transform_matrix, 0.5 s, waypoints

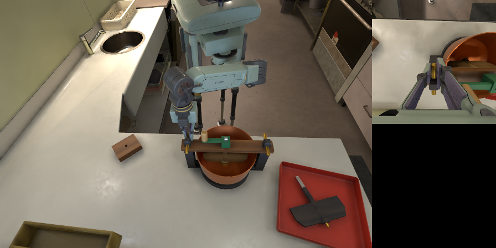R 673 -295 1083, 0 1 -100, 30 95 1, 11. Base. Camera 1110 -326 1672, -63 4 -77, 21 97 -12
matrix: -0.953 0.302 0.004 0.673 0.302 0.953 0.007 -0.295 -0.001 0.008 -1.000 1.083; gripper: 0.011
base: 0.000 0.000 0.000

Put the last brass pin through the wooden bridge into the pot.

gripper: 0.028
